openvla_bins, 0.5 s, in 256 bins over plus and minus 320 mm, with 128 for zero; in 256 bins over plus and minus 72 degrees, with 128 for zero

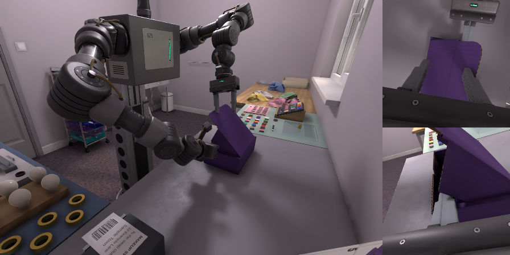R 85 78 737, 49 4 87, 85 21 -48, 0. L 135 -73 723, 3 100 -5, -82 5 57, 60. Base. Camera 1197, 2 -92 -39

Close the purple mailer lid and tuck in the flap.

128 128 128 128 128 128 0 126 148 138 125 130 123 140 128 128 128
